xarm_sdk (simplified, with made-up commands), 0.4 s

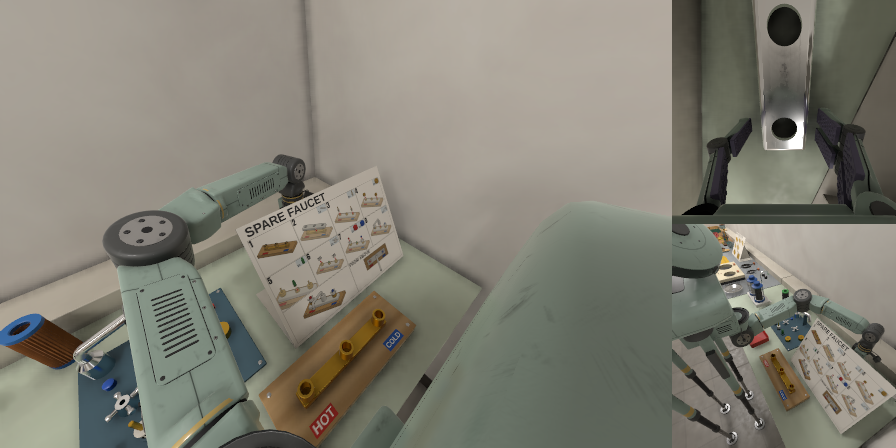R 723 -348 21, 0 0 -100, -97 -23 0, 80. Base. Camera 219 -58 535, 57 -53 -63, -68 -74 0
arm.set_servo_cartesian([723.4, -347.7, 21.5, 180.0, 0.2, -76.7])
arm.set_gripper_position(566)
base.move(0.0, 0.0, 0.0)

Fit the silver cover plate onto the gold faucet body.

arm.set_servo_cartesian([723.5, -348.0, 17.6, 180.0, 0.1, -76.7])
base.move(-0.2, 0.1, 0.0)
